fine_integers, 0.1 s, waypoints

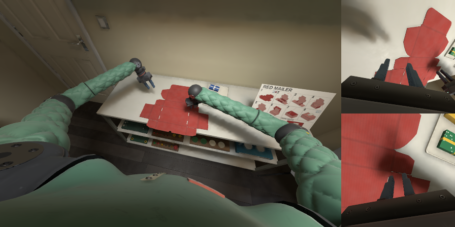R 715 -33 65, 23 -7 -97, 42 -89 16, 22. L 815 336 111, -1 -43 -90, 0 -90 43, 44. Base. Head 12 54. Camera 135 19 759, 56 12 -82, 21 -98 0
71471,-3266,6495,29315,6765,3149,2200,81490,33596,11058,26986,-5,-96,4422,0,0,0,2163,9456

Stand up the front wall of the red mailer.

64879,-1047,7155,26869,11111,5059,3701,86651,35555,15392,23801,-38,-31,6032,5,10,9,2271,9278
